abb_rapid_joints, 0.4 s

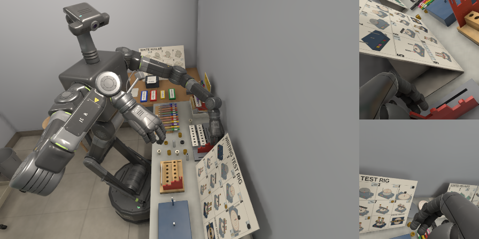R joints 91 68 -54 127 72 -104 71, 398 -303 466, 11 7 -99, 93 -35 7, 13, tips 15 33 124, 24 61 125, 7 61 125, -10 40 66, -21 39 60. L joints 65 19 -77 58 92 -51 -42, 569 37 107, 0 0 -100, -34 94 0, 12, tips 15 -33 124, 24 -61 126, 6 -61 125, -9 -40 66, -21 -39 60. Torso joints 384. Base. Camera 599 -689 928, -21 71 -67, 97 25 -4
T_ROB_R: MoveAbsJ [90.9,68.5,-53.6,127.0,72.5,-104.0,71.5], vmax, fine, tool0;
T_ROB_R: g_MoveTo 12.7;
T_ROB_R: Set_thumb [15.1,33.1,124.5];
T_ROB_R: Set_index [23.8,60.8,125.2];
T_ROB_R: Set_middle [6.6,61.0,125.4];
T_ROB_R: Set_ring [-9.7,40.2,65.8];
T_ROB_R: Set_little [-21.1,38.7,59.7];
T_ROB_L: MoveAbsJ [65.1,18.8,-77.0,57.7,91.8,-51.1,-42.4], vmax, fine, tool0;
T_ROB_L: g_MoveTo 12.5;
T_ROB_L: Set_thumb [14.8,-33.2,123.9];
T_ROB_L: Set_index [23.9,-60.6,125.8];
T_ROB_L: Set_middle [6.2,-60.8,125.5];
T_ROB_L: Set_ring [-9.5,-40.1,66.4];
T_ROB_L: Set_little [-20.9,-38.7,60.0];
Set_torso [384.2];
Set_base [0.0,0.0,0.0];

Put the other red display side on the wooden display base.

T_ROB_R: MoveAbsJ [90.8,68.5,-53.7,127.1,72.4,-103.9,71.6], vmax, fine, tool0;
T_ROB_R: g_MoveTo 12.2;
T_ROB_R: Set_index [23.7,60.3,125.2];
T_ROB_R: Set_ring [-9.8,40.3,65.7];
T_ROB_R: Set_little [-20.9,38.6,59.8];
T_ROB_L: MoveAbsJ [63.9,17.7,-78.0,55.1,92.9,-49.2,-44.9], vmax, fine, tool0;
T_ROB_L: Set_ring [-9.5,-39.9,66.1];
T_ROB_L: Set_little [-21.2,-39.2,59.2];
Set_base [-0.2,-0.1,0.0];
